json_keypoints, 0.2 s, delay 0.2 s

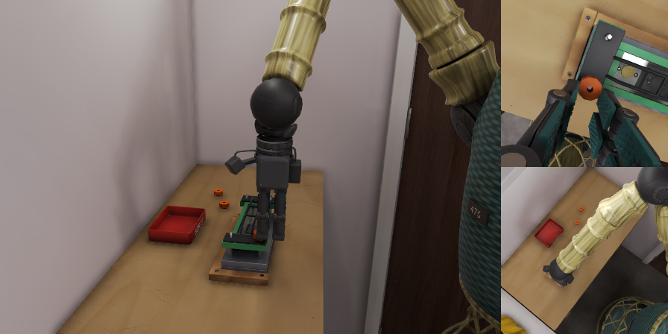R 551 -67 985, 1 1 -100, -15 -99 -1, 24. Camera 631 663 1364, -5 -94 -34, -100 5 1
{"arm": {"points": [549.9, -68.0, 1105.3, 554.7, -45.6, 985.5, 548.1, -88.8, 985.1]}}

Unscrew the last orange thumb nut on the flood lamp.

{"arm": {"points": [549.6, -71.3, 1106.2, 550.2, -49.4, 986.3, 551.8, -91.2, 986.0]}}
